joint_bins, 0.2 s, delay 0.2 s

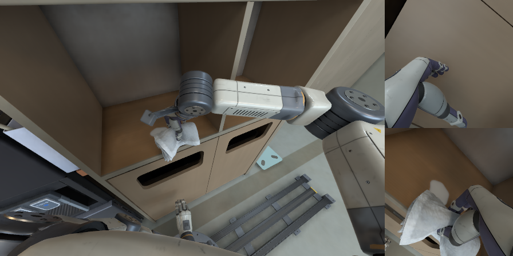R joints 94 9 -81 111 68 -78 58, 417 137 973, -2 -2 -100, 69 72 -3, 13, tips 17 21 124, 21 49 125, 4 48 126, -13 48 122, -28 49 109. L joints 10 8 -102 61 -43 -101 120, 280 105 442, 41 43 -81, -85 -16 -51, 96, tips 15 12 123, 21 -106 124, 4 -106 125, -13 -107 122, -28 -104 102. Torso joints 601. Base. Head 11 46. Camera 129 16 1313, 68 14 -72, 20 -98 0

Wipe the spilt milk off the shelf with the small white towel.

121 119 121 119 117 134 130 0 128 128 128 128 128 128 128 128 128 128 128 128 128 128 128 128 128 128 128 128 128 128 255 128 128 128 128 128 128 128 128 128 128 128 128 128 128 128 128 128 128 128 128 128
